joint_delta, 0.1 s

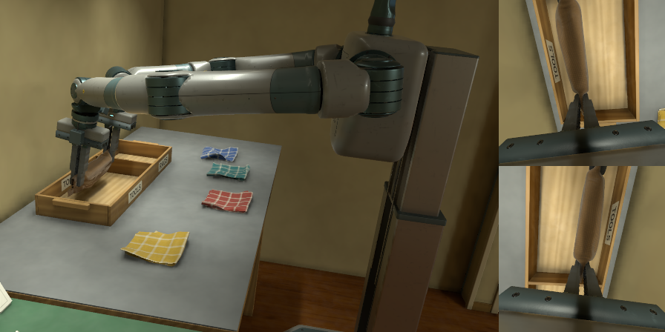R joints 77 12 -82 51 71 -80 -51, 810 -110 82, 14 0 -99, 99 0 14, 9. L joints 82 10 -95 49 83 -74 -49, 812 94 82, 14 1 -99, -99 0 -14, 7. Torso joints 746. Base. Camera 224 1231 604, 9 -94 -34, -99 -13 10

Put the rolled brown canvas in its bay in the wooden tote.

R493496499490497509496498 L492495502486502505491497 B500500500
